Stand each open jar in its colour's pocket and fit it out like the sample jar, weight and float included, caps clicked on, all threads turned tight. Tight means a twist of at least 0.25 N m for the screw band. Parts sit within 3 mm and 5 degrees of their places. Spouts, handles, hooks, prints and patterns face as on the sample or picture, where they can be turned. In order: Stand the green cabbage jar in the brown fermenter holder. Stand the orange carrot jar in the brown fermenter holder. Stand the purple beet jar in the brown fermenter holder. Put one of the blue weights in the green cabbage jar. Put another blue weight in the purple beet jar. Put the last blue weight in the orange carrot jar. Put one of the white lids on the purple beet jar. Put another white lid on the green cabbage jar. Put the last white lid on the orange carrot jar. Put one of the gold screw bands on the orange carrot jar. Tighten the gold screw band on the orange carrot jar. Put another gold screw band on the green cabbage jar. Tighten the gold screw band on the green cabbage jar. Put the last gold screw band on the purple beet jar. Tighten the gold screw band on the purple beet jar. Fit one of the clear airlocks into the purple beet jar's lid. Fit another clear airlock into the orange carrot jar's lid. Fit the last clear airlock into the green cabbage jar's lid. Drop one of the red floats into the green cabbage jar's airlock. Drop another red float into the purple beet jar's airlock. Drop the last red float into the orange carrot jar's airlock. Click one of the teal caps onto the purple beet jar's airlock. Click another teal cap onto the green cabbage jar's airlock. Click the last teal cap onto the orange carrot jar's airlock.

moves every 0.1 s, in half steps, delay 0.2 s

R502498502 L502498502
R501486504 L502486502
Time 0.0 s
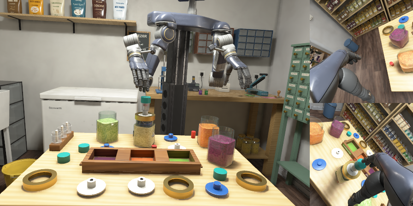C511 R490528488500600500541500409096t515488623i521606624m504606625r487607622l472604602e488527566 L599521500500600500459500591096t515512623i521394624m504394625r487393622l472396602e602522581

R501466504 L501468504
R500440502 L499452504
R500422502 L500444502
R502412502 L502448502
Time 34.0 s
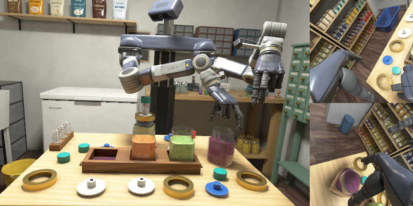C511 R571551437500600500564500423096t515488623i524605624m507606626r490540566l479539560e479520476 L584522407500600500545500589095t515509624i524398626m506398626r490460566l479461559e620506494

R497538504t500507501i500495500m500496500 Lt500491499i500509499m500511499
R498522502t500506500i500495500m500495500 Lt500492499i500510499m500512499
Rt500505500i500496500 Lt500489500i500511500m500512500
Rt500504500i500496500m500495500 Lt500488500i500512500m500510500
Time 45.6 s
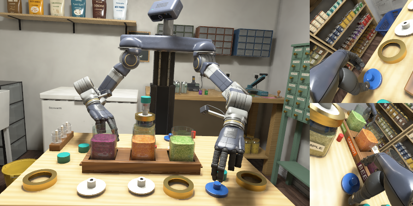C511 R460575449510599491574486434091t515494624i523600626m506600625r490540566l479539560e423557539 L554577388494599488545514588037t515479625i523427625m507427625r490460566l478461560e597531490

Rt500509500i501490500m500488500 L502526502t500495500i500505500m500505500
Rt500510500i500489500m500488500 L499514504t500495500i500505500m500505500
Rt500511500i500490500m500488500 Lt500495500i500505500m500505500
Rt500509500i500490500m500495500 Lt500498500i500505500m500505500
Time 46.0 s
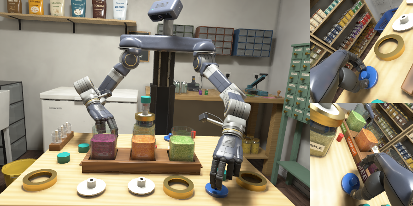C511 R460575449511599491574486434056t515511625i524583626m506582626r490540566l479539560e423557539 L554582388494599488545514588021t515471625i523435625m507435625r490460566l478461560e596533490

Rt500502500i500495500m500495500 L502498502t500501500i500505500m500505500
Rt500502500i500495500 Li500501500m500505500
Rt500500499m500499499 Li500499500m500506500
Rt500506499i500495499m500497499r500500499l500500499 Lt501494498i500503499m500501499l500500499
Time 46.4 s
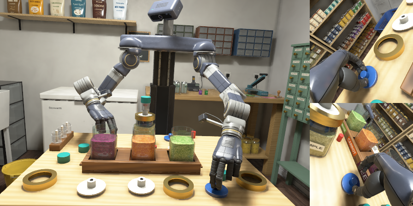C511 R460575449511599491574486434045t515516625i524576626m506576626r490540566l479539560e423557539 L554582388494599488545514588018t515472625i524438626m507440626r490460566l478461560e596533490

Rt500502500i500498500m500498500r499500500l500499500 Lt501488497i499506499m499502498r500500498l501499498
Rt500507499i500497499m500496499r500500499l500500499 Lr500500497l501500497
Rt500499500i500502500m500501500r500500501l500500501 Lt500489497m500504498r500500497l501499497
Rt500499500 Li499506498r500500497
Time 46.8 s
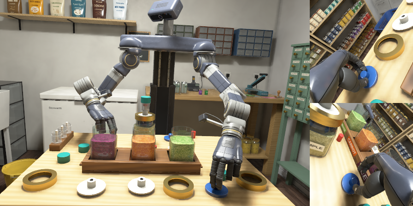C511 R460575449511599491574486434035t515522624i524572625m506572624r490540565l479539559e423557539 L554582388494599488545514588015t515469624i524439626m506440625r490460564l479461558e596533490

Rm500502501 Lr500500497l501500498
Lr500500497l500500498
Lr500500497l500500498
L502496502
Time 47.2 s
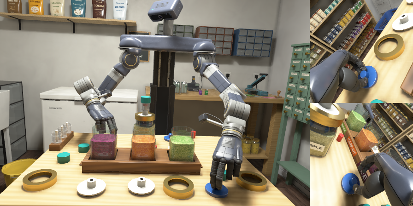C511 R460575449511599491574486434039t515520624i524574625m506575625r490540566l479539560e423557539 L554582388494599488545514588015t515469624i524439626m507440625r490460560l479460555e596533490

L502486502r500499497l500499498
L500472502
L499458504e511482494
L499446506500500502500r499499499l500499498e517478495
L496430514t501488497i499507498m499505498
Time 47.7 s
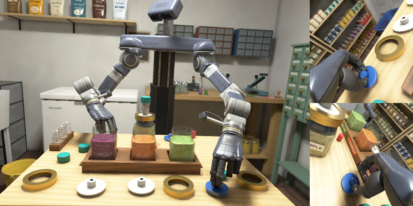C511 R460575449511599491574486434039t515520624i524574625m506575625r490540566l479539560e423557539 L554579388494599488545514588015t515469624i524439626m507440625r490459557l479459552e597531490

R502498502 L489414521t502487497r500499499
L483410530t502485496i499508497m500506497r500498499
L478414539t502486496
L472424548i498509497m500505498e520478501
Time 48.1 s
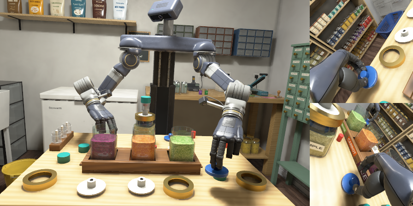C511 R460575449511599491574486434039t515520624i524574625m506575625r490540566l479539560e423557539 L552563391493599487545514588014t515469624i524439626m506441625r490458556l478459551e602527490

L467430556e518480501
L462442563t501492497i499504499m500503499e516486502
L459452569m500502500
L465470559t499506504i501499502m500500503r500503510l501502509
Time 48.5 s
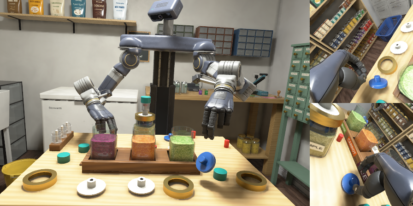C511 R460575449511599491574486434039t515520624i524574625m506575625r490540566l479539560e423557539 L544545404493599487545515588000t516457621i522446623m506446623r490457556l478458551e607523491

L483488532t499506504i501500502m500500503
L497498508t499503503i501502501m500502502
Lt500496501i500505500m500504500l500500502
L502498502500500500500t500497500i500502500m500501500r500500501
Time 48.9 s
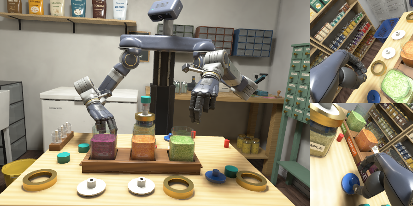C511 R460575449511599491574486434039t515520624i524574625m506575625r490540566l479539560e423557539 L539541411493599487545514588001t515462624i523445626m506446626r490460565l479461559e608523491

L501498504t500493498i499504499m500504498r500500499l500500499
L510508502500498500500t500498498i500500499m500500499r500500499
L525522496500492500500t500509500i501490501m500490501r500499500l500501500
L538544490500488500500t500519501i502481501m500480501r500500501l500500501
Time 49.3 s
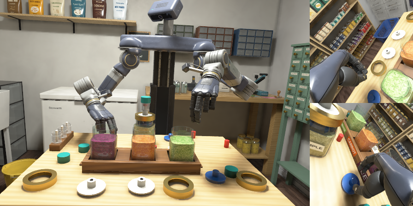C511 R460575449511599491574486434039t515520624i524574625m506575625r490540566l479539560e423557539 L540542411493599488544514589000t515458624i523449625m506449625r490460565l479461559e608524491

L547568487500484500500t500521500i500480500m500479500
L550584487500482500500t500514500i499487499
L550588489498482500500e508540529
L542580490498482500500e504534525
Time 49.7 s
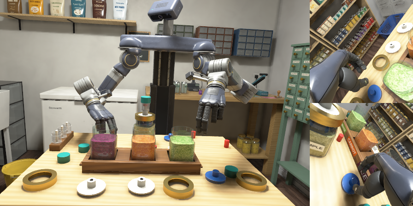C511 R460575449511599491574486434039t515520624i524574625m506575625r490540566l479539560e423557539 L548553409495599487535514593033t515477625i524429626m506429626r490460566l478461560e610531497

L535570493500484500500e499530520
L525556496500488500500e496524514
L517542496500492500500
L508524499500494500500
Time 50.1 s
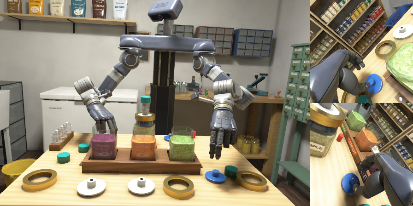C511 R460575449510599491574486434039t515520624i524574625m506575625r490540566l479539560e423557539 L557571406496599487523514596040t515481625i524426625m506426625r490460566l478461560e611538502

L502508502
L500500502
hold
Lt500498500m500501500
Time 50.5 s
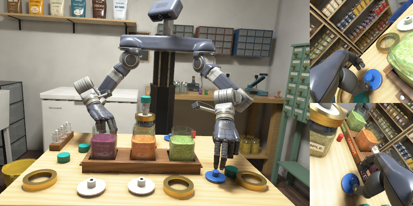C511 R460575449510599491574486434039t515520624i524574625m506575625r490540566l479539560e423557539 L558575406497599487520514597040t515481625i524426625m506426625r490460566l478461560e610540502

L500508502t500494500i500504500m500505500
L498524502498502498500t500494500
L497532504t500495500i500504500m500505500
L500528502500500500500t500495500i500504500m500505500
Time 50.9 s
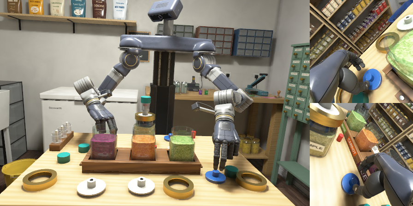C511 R460575449510599491574486434039t515520624i524574625m506575625r490540566l479539560e423557539 L558578406497599486521514597032t515476625i524429625m506429625r490460566l478461560e609541503

L502518502t500496500i500504500m500505500
L502506502t500495500i500504500m500505500
Lt500498500i500504500m500505500
Lt500501500i500504500m500505500
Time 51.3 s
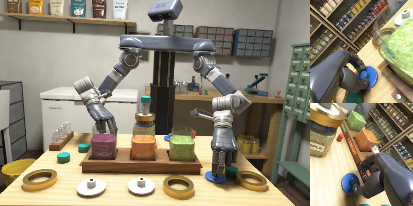C511 R460575449510599491574486434039t515520624i524574625m506575625r490540566l479539560e423557539 L558582406497599486521514597022t515471625i524434625m506435625r490460566l478461560e609542504

Li500504500m500505500
Li500505500m500500499
Li500505500m500499500
Lt500498500i500501500m500501500
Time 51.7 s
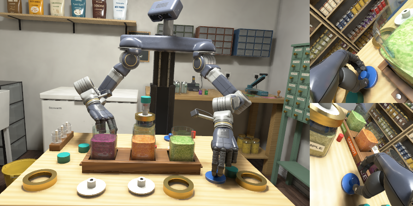C511 R460575449511599491574486434039t515520624i524574625m506575625r490540566l479539560e423557539 L558582406497599486521514597019t515473625i524438625m506440625r490460566l478461560e609542504

Lt500492498i500501499m500504499r500500499l501500499
Lt501489497i499502498m500505498r500500497l501500497
Lt501491498i499503499
Lt501492498i499504499r500500497l500500497
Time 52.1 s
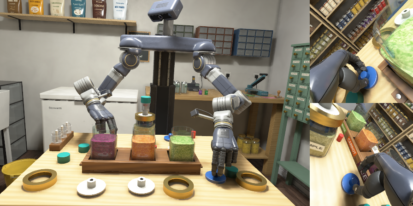C511 R460575449511599491574486434039t515520624i524574625m506575625r490540566l479539560e423557539 L558582406497599486521514597016t515471624i524439625m506440625r490460565l479461559e609542504

Lt501491498i499505499m500505498r500500497
Ll501500498
Lr500500497l501499498
L500492502t501487497i499506498m499506498l500499498
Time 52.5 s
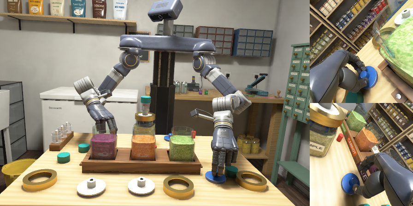C511 R460575449510599491574486434039t515520624i524574625m506575625r490540566l479539560e423557539 L558582406497599486521514597016t515470624i523439625m507440625r490460561l479461555e609542504

L500480502t501486496r500499497l500500498
L500464502500502500500i499508498m499507497l500500498
L501450504500504500500t501486496r500499498l500499498
L499430506500508500500t501485496m500508497e514468486
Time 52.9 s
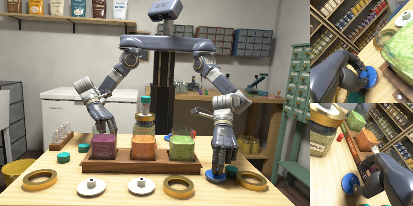C511 R460575449511599491574486434039t515520624i524574625m506575625r490540566l479539560e423557539 L558578406497599486521514597015t515470624i523439625m506441625r490459558l479460553e609541503

L493412507500510500500t501483495i499509497r499499499e517456480
L486402512500512500500t502481494i498510496m500509496l500499499e514456478
L479402517500512500500t502480493r500499499e508458477
L468408523500512500500r500498499e502458476
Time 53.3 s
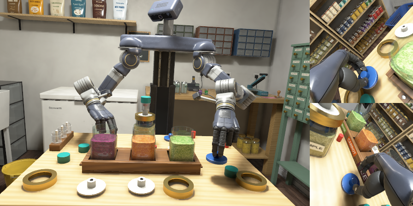C511 R460575449510599491574486434039t515520624i524574625m506575625r490540566l479539560e423557539 L556558407496599486529514595014t515470624i524440625m506441625r490458556l478458551e612533499

L455416532500512500500e495462477
L443432542500512502500e489472478
L432454550500512502500e485482481
L430480550500512500500
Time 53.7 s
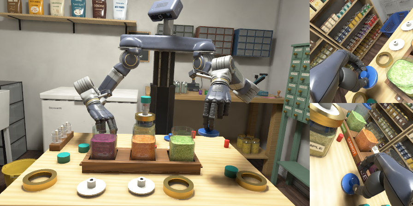C511 R460575449510599491574486434039t515520624i524574625m506575625r490540566l479539560e424557539 L547543414495599486537514592014t515470624i523440625m506441625r490457556l478458551e612525495

L439502543500510500500
L454518534502508500500
L474522522
L488518512500502500500
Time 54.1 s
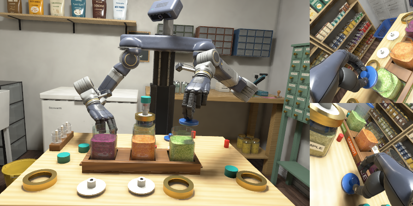C511 R460575449511599491574486434039t515520624i524574625m506575625r490540566l479539560e424557539 L533542423494599487544514589014t515470624i523440625m506441625r490457556l478458551e608526493

hold
hold
hold
hold
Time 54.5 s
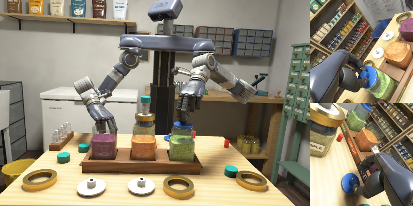C511 R460575449511599491574486434039t515520624i524574625m506575625r490540566l479539560e424557539 L531545424494599487544514589014t515470624i523440625m506441625r490457556l478458551e608528493

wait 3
L502506502500500502500
L501514504
L501524506502500502500
L501530504
L502532502e503514509
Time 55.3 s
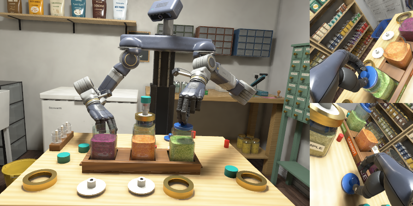C511 R460575449511599491574486434039t515520624i524574625m506575625r490540566l479539560e424557539 L532547424493599488544514589014t515470624i523440625m506441625r490457556l478458551e608530495

L502532502e503512509
L502524502
L502512502
L502504502
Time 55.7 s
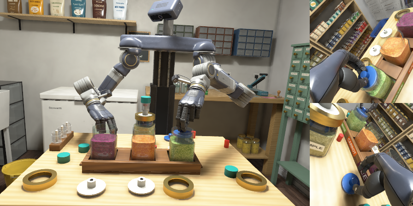C511 R460575449511599491574486434039t515520624i524574625m506575625r490540566l479539560e423557539 L532555424493599488544514589014t515470624i523440625m506441625r490457556l478458551e608533497

L502500502
hold
hold
R500516502t500504500i500496500m500496500 Lt501485496i499508498m499507497
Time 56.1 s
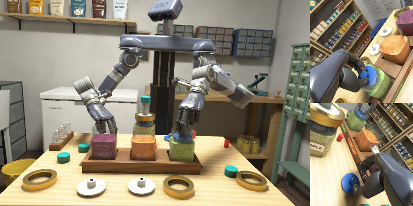C511 R460575449511599491574486434039t515520624i524574625m506575625r490540566l479539560e424557539 L532556424493599488544514589014t515470624i523440625m506441625r490457556l478458551e608534497

R498532502t500505500i500495500m500495500 L500496502t500495499i500503499m500502499
R500534502t500505500i500495500m500495500 Lt500501500i500499500m500499500
R500526502t500504500i500495500m500495500 L502494502t500502500i500498500m500498500
R500514502t500504500i500495500m500495500 L502492502t500503500i499496500m500497500
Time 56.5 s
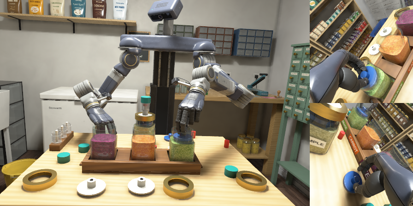C511 R459581449511599491574486434029t515525624i524569625m506569625r490540566l479539560e426559541 L531556424493599488544514589017t515472625i524439625m506440625r490457556l478458551e608534497

R502504502i500495500m500495500 L502486502m500497500
Rt500504500i500495500m500495500 L500474502t500501500i500497500m500495500r500501502l500501501
Rt500504500i500495500m500495500 L500464510500502500500r500502506l501502505
Rt500504500i500495500m500495500 L499470544500510500500t500499500i500499500r500501504l500501504
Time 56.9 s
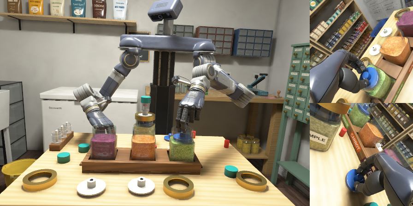C511 R459582449511599491574486434020t515528624i524563625m506564625r490540566l479539560e427560541 L532552424492599488544514589023t515474625i523435625m506436625r490457556l478458551e608532496

Rt499499500i500495500m500499500 L496484580498518500500i500499500r500503504l501502504e529510525
Rt500506498i499497499m500497498r500500499l500500499 L497508601498522500500r500502504l501502503e532524539
Rt501513496i499496498m500495497r500500497l500500497 L496526607500524500500l501501503e529536549
Rt502519494i498494497m500493496l501500497 L494538606502524500500e524542554
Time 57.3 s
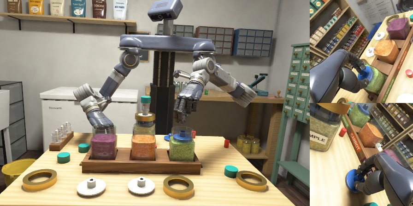C511 R459582449511599491574486434017t515528625i524559626m506561625r490540566l479539560e427560541 L531549439491599488554515583024t515473625i523434625m506434625r490460562l479461556e613534501

Rr500500497 L495542602502524498500r500500502l500500501
Ri499492497m499492497r500500497l501501497 L495544602500522498500l500500501
Rt501516495r500500497 L495546600500522500500r500499501l500500501
Rr500500497l500500498 L495548600500524500500r500499501e519534576
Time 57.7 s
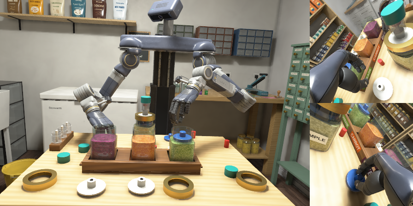C511 R459582449511599491574486434014t515531624i524560625m506561625r490540562l479540556e427560541 L529558461490599490568514572024t515473625i523434625m506434625r490461565l479461559e618544514

Rr500500497l500500498 L495550596500522500500e519524574
L495546584502520500500e518518567
Ri498493498r500501498l500501498 L495540570502518500500
L498534550500514500500
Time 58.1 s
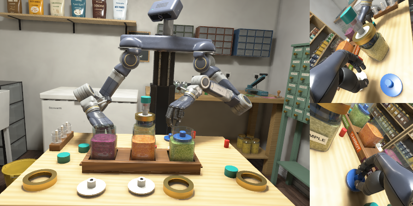C511 R459582449511599491574486434014t515531624i524559625m506561625r491540559l479540553e427560541 L528569482488599491579515560024t515473625i523434625m506434625r490460566l479461559e622551531

L499528532500510500500
Rr499501499l500501499 L500516516
hold
hold
